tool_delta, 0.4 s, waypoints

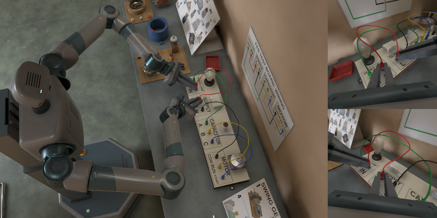R 61 1486 791, 56 57 60, 73 -1 -68, 14. L 43 1484 879, 78 58 -25, -31 0 -95, 14. Base. Camera 1555, -7 89 45, 100 8 0

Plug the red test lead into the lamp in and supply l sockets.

R498500502500499500486 L497500503500499500487 B500500500
